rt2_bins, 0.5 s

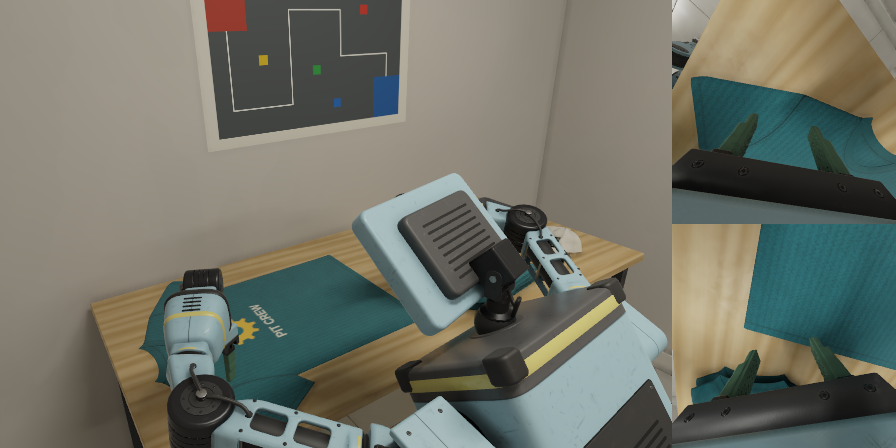R 618 -244 105, 0 0 -100, 91 42 0, 70. L 610 335 86, 0 0 -100, 91 42 -1, 70. Base. Camera -222 652 779, 72 -57 -39, -62 -78 -2

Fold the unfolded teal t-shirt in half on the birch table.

0 140 128 107 128 127 68 107 165 147 112 129 129 69 107 128 128 128
